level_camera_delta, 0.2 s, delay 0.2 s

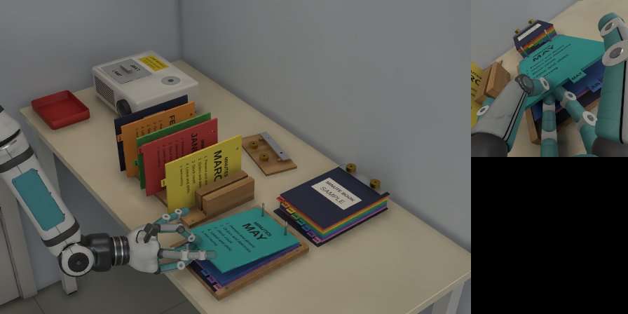R -76 951 1053, 92 18 34, -12 97 -19, 1, tips 0 -7 145, 90 -29 145, 4 8 146, -6 7 148, -89 -29 145. Base. Camera 1756, 0 57 82, 100 -1 0

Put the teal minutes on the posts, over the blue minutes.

R500506500490500514522t498527480i500500500m484476478r518477479l500500500 B500500500
